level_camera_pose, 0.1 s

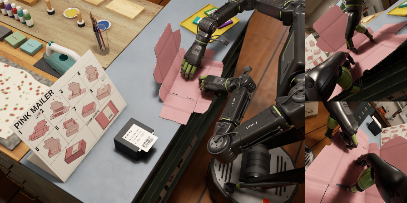R 188 1075 1017, -3 100 9, -53 6 -85, 80, tips 15 -1 125, 21 95 125, 4 94 125, -12 95 122, -28 96 107. L 240 1091 908, -21 96 19, 82 28 -49, 29, tips 17 -16 107, 16 -77 108, 6 -44 74, -10 -40 66, -22 -39 60. Base. Camera 1955, -1 79 61, 100 1 0
R547769504497600509447506415080t500500500i500500500m500500500r500500500l500500500 L560773477479596519582528451029t500500500i500500500m500500500r500500500l500500500 B500500500

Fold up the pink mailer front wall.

R548773505501599513448512415081i502502500 L559771477487597519584521450028t500499499
